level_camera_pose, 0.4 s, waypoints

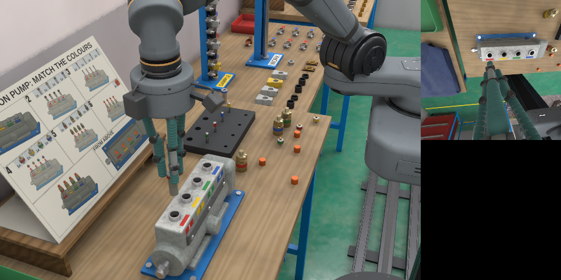R -86 505 656, 0 100 0, -32 0 95, 20. Base. Camera 1512, -2 56 83, 100 3 0
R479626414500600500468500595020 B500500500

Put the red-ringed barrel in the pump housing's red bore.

R478636415500600500468500595015
